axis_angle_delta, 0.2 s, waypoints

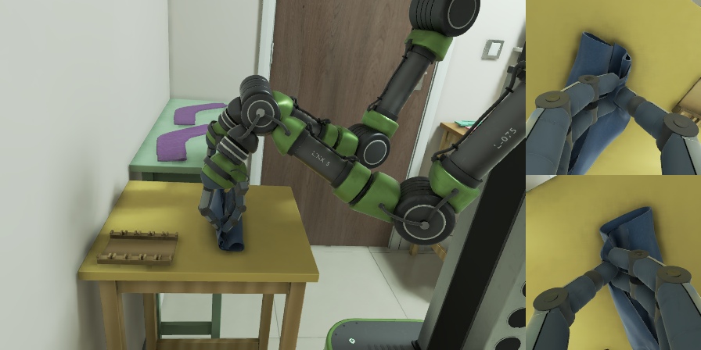R 598 -112 54, 0 0 -100, -96 29 0, 0, tips 0 -5 146, 12 5 148, -12 4 147. L 591 81 49, 0 0 -100, 93 37 0, 0, tips 0 7 146, 12 -3 147, -12 -4 147. Base. Camera 580 752 465, -9 -91 -41, -100 6 8

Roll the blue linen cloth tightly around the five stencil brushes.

right position: -2.6 -0.1 0.0; rotation: -0.01 0.26 -0.97 2.1; thumb: 0.0 3.4 -2.4; index: 0.0 -2.9 -1.8; middle: 0.0 -2.6 -1.6
left position: -2.3 0.2 -0.1; rotation: 0.00 0.04 -1.00 1.0; thumb: 0.0 -3.3 -2.3; index: 0.0 2.6 -1.6; middle: 0.0 2.7 -1.6
base: 0.0 0.0 0.0
